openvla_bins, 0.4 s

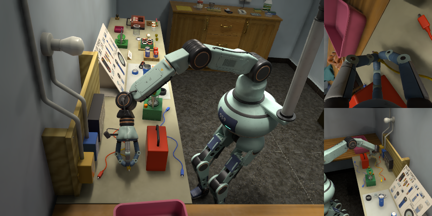R -135 221 1037, 5 99 -16, -13 16 98, 5, tips 0 -7 142, 11 4 143, -12 4 144. Base. Camera 874, 10 -81 -59

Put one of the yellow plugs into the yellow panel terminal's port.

113 130 117 124 174 159 4 128 127 129 127 129 128 129 128 127 128 128 128
